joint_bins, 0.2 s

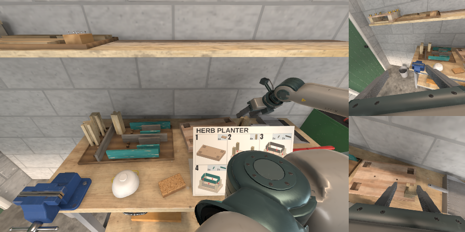R joints 80 138 -84 122 -99 53 27, 208 -766 1085, 46 -36 -81, -61 -79 0, 68. L joints 113 85 -33 140 119 -92 -136, 330 328 1398, 76 -34 -55, -42 -91 -2, 128. Torso joints 748. Base. Head -49 35. Camera 108 -66 1491, 54 -62 -57, -75 -66 0

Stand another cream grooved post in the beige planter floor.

125 116 136 140 121 135 146 135 128 128 128 128 128 128 128 255 128 128 128 128 128 128
